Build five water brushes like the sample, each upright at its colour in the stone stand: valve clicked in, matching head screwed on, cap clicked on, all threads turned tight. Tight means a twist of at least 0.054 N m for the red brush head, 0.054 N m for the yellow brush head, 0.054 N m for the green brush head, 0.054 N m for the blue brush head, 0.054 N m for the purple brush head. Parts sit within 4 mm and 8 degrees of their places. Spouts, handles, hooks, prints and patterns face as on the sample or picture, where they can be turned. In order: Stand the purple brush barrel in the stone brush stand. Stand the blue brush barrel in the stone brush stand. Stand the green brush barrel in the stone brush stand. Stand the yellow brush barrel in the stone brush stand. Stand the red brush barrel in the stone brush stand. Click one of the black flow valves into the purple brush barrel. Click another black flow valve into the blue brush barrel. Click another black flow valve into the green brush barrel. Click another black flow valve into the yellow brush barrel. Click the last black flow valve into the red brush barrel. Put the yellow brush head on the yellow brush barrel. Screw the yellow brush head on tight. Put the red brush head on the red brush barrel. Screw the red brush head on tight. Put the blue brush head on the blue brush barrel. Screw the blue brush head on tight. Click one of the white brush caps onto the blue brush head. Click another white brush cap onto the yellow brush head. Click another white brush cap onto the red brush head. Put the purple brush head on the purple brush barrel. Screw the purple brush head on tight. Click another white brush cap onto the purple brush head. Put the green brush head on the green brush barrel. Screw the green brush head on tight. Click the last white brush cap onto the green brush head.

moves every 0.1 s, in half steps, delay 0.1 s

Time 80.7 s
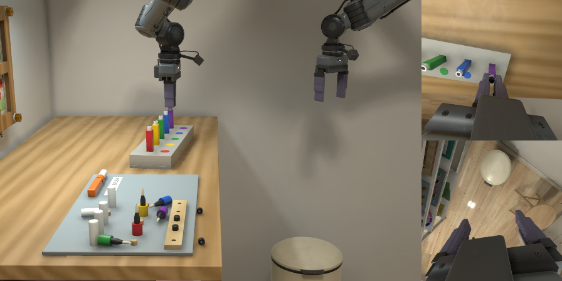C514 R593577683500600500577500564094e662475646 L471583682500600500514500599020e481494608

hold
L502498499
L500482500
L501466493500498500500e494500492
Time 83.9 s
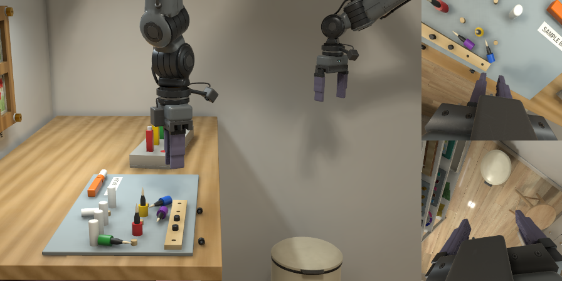C514 R593577683500600500577500564094e662475646 L483587533500600500462500593024e482445509

L510522401500488500500
L510526405500486500500
L510530423500486500500
L505530448500488500500
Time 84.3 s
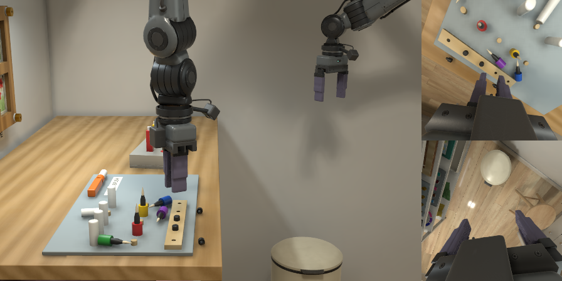C514 R593577683500600500577500564094e662475646 L485592512500600500454500589024e483446509

L501520475
L500508491
hold
hold
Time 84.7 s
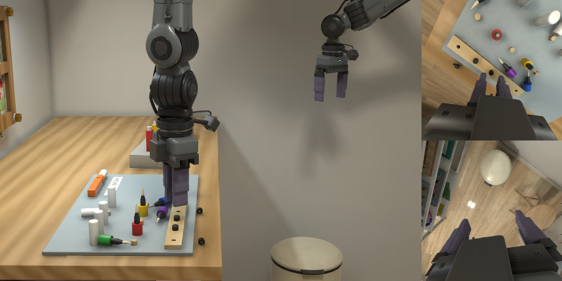C514 R593577683500600500577500564094e662475646 L486596507500600501450500587024e488450508

L500518500498500501500
L502536499
L504536503
L501526502
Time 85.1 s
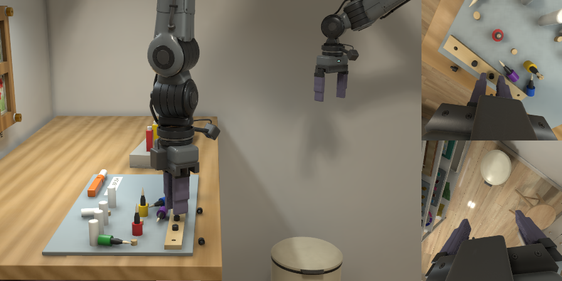C514 R593577683500600500577500564094e662475646 L486601507500600500450500587024e491454508

L497516499498500501500
L502510499
hold
L500502500
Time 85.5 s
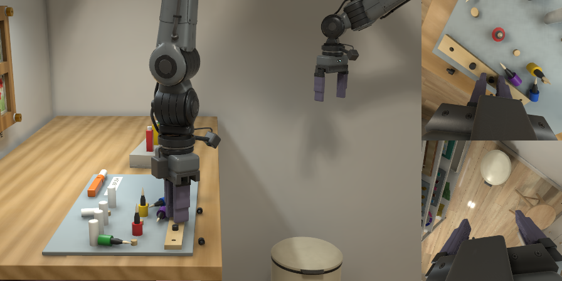C514 R593577683500600500577500564094e662475646 L486604507500600499450500587024e493458509

L497500499500500500476
L500500500
hold
hold
hold
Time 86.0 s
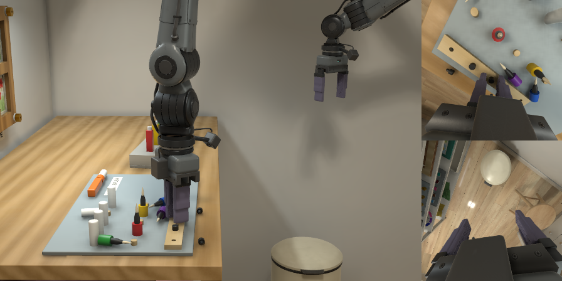C514 R593577683500600500577500564094e662475646 L486604507500600499450500587024e493459509

hold
hold
hold
L500480500
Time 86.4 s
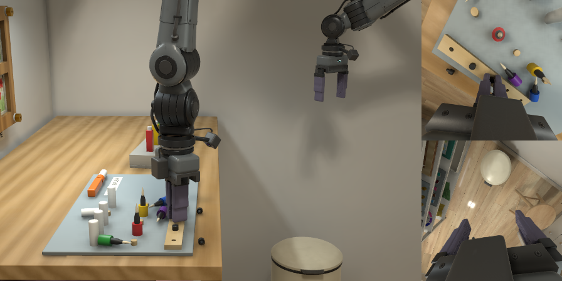C514 R593577683500600500577500564094e662475646 L486604507500600499450500587011e493459509

L498460505
L495450530500508500500
L493450562500514500500
L491458588500514500500
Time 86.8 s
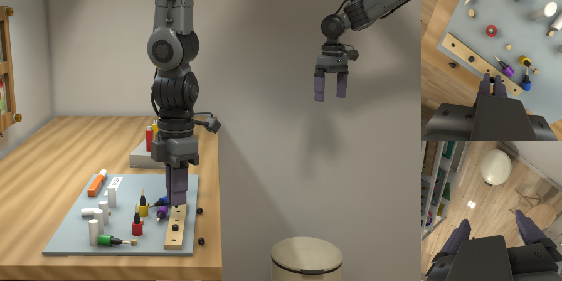C514 R593577683500600500577500564094e662475646 L486597509499600499452501588011e489451508

L488466599500514500500
L489472605502514499500
L489476607502512499500
L487478606500510500500
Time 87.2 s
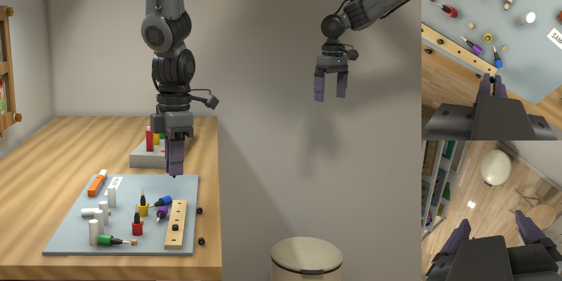C514 R593577683500600500577500564094e662475646 L483588533499600500463500593011e481445510

L487480606500510500500
L489482607500512500500
L489482607500512500500
L489484609499510498500
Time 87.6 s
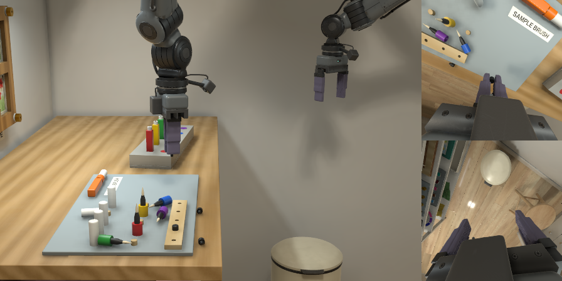C514 R593577683500600500577500564094e662475646 L481584554499600499470500595011e480450512

L488484607499510498500
L488486607500510500500
L488486607500510500500
L488488607500510500500e502578553
